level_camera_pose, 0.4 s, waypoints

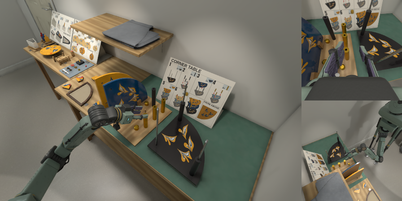R -50 637 539, 66 55 51, 63 -3 -77, 44. Base. Camera 1604, 0 71 70, 100 0 0
R488659385566555551563497423044 B500500500

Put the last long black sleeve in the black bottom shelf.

R494670425552556564578500437044
